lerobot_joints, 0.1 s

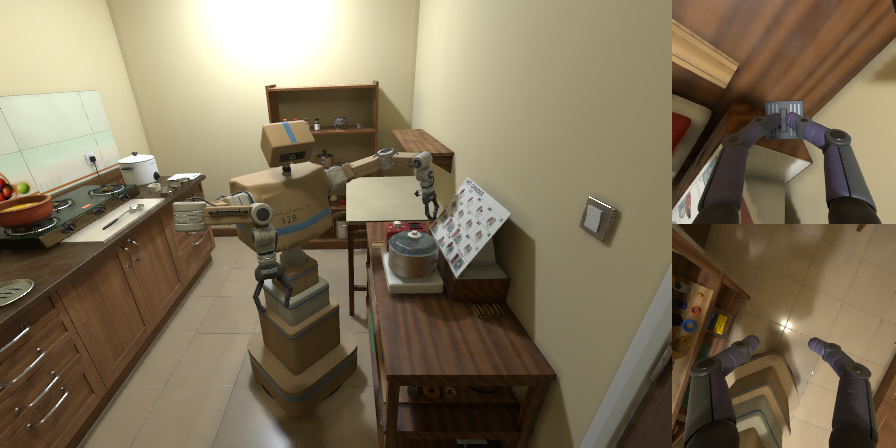R joints 123 48 -111 127 -84 -3 -78, 397 -339 143, 31 -14 -94, -42 -91 0, 57, tips 0 -37 146, 0 37 146. L joints 131 71 -125 78 -84 -1 0, 390 625 141, 18 20 -96, 3 98 21, 2, tips 0 9 145, 0 -9 146. Torso joints 407. Base. Camera 1148 -728 822, -67 60 -43, 68 73 -4
{"right_j1.pos": 123.1, "right_j2.pos": 47.8, "right_j3.pos": -111.0, "right_j4.pos": 127.3, "right_j5.pos": -83.5, "right_j6.pos": -2.9, "right_j7.pos": -78.5, "right_grip.pos": 46, "right_thumb_x.pos": 0.0, "right_thumb_y.pos": -37.3, "right_thumb_z.pos": 145.8, "right_index_x.pos": 0.0, "right_index_y.pos": 36.7, "right_index_z.pos": 146.4, "left_j1.pos": 131.4, "left_j2.pos": 71.4, "left_j3.pos": -125.1, "left_j4.pos": 77.8, "left_j5.pos": -84.0, "left_j6.pos": -1.2, "left_j7.pos": 0.4, "left_grip.pos": 2, "left_thumb_x.pos": 0.0, "left_thumb_y.pos": 9.3, "left_thumb_z.pos": 145.0, "left_index_x.pos": 0.0, "left_index_y.pos": -9.3, "left_index_z.pos": 146.1, "t1.pos": 407.1, "forward.pos": 0.0, "left.pos": 0.0, "turn_left.pos": 0.0}

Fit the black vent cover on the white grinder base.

{"right_j1.pos": 123.1, "right_j2.pos": 47.8, "right_j3.pos": -111.0, "right_j4.pos": 127.3, "right_j5.pos": -83.5, "right_j6.pos": -2.8, "right_j7.pos": -78.5, "right_grip.pos": 46, "right_thumb_x.pos": 0.0, "right_thumb_y.pos": -37.9, "right_thumb_z.pos": 145.8, "right_index_x.pos": 0.0, "right_index_y.pos": 36.4, "right_index_z.pos": 146.3, "left_j1.pos": 137.5, "left_j2.pos": 70.4, "left_j3.pos": -130.1, "left_j4.pos": 73.3, "left_j5.pos": -84.2, "left_j6.pos": 10.1, "left_j7.pos": 13.2, "left_grip.pos": 0, "left_thumb_x.pos": 0.0, "left_thumb_y.pos": 0.1, "left_thumb_z.pos": 140.4, "left_index_x.pos": 0.0, "left_index_y.pos": 6.2, "left_index_z.pos": 139.1, "t1.pos": 406.6, "forward.pos": -0.2, "left.pos": 0.2, "turn_left.pos": 0.0}
